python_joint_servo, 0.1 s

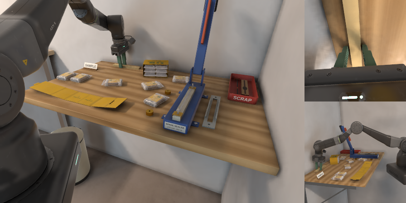R joints -76 74 30 -3 69 111, 319 728 16, 8 12 -99, -55 -82 -14, 32. Torso joints 470. Base. Camera 291 -281 309, 18 86 -47, 98 -20 1
arm.servo_j([-1.326, 1.285, 0.526, -0.048, 1.196, 1.934])
arm.gripper.move(0.032)
torso.move(0.470)
base.move(0.000, 0.000, 0.000)

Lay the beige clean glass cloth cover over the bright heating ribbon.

arm.servo_j([-1.326, 1.285, 0.528, -0.046, 1.194, 1.934])
arm.gripper.move(0.022)
